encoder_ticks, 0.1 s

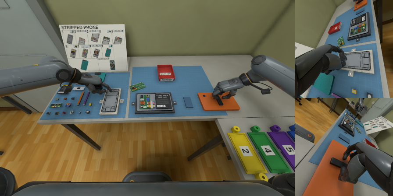R joints 34 79 -38 81 122 -75 -81, 527 -415 830, 0 2 -100, 15 99 2, 12, tips 17 26 108, 26 66 109, 6 44 75, -13 40 67. L joints 63 95 -73 124 101 -41 -15, 512 255 887, -4 5 -100, -60 80 6, 0, tips 35 -77 95, 30 -110 121, 6 -40 65, -13 -38 59. Torso joints 590. Base. Head 0 52. Camera 126 0 1338, 62 0 -78, -1 -100 0
2434,2945,1617,2973,3438,1191,1127,12,17,26,108,26,66,109,6,44,75,-13,40,67,2764,3127,1217,3454,3197,1587,1883,0,35,-77,95,30,-110,121,6,-40,65,-13,-38,59,590,0,0,2048,2044,2635

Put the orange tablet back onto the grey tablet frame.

2429,2944,1616,2973,3437,1196,1126,12,17,26,108,25,66,109,6,44,75,-13,40,66,2764,3127,1217,3454,3197,1587,1883,0,36,-77,95,30,-110,121,6,-40,65,-13,-38,60,590,0,0,2048,2044,2633
